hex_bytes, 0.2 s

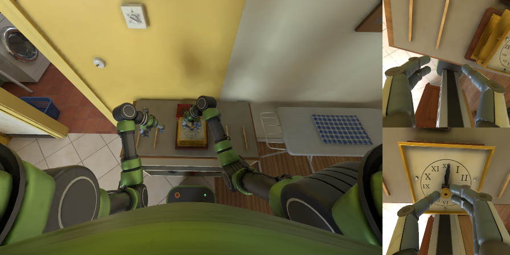R 5 790 406, 1 100 0, 99 -1 11, 19, tips 0 -20 145, 12 15 146, -12 16 147. L -209 739 343, 0 100 0, 98 0 17, 60, tips 0 39 146, 12 -38 147, -12 -38 146. Base. Head 0 63. Camera 953, 0 89 45, 100 0 0

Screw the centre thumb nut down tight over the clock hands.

8017F77FE801810414F4F80085680080080080080080080080080080080080080085B800800800800800800800800800800800800800800
